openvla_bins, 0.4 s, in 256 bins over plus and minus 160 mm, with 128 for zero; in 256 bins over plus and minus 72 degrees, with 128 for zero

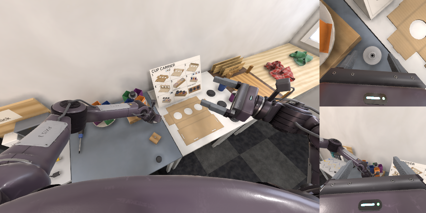R 172 -53 401, -84 -40 37, 54 -71 46, 110. L -34 82 866, 16 19 97, 93 29 -21, 82. Base. Camera 791, 0 -58 -81

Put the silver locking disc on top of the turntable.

128 128 128 128 128 128 255 129 134 143 128 128 128 168 128 128 128
